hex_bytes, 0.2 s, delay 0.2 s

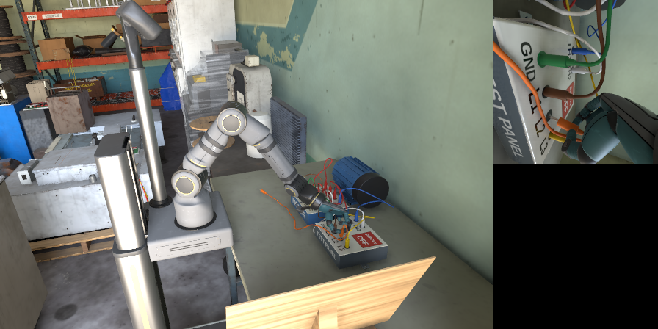R 276 672 921, 21 67 -71, 97 -5 24, 2, tips 15 28 90, 15 47 92, 5 38 53. Base. Camera 764, -2 41 91, 100 6 0

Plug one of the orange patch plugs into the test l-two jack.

82C8087D2800800800FFC7F480A7F48047F57E7800800800800800800
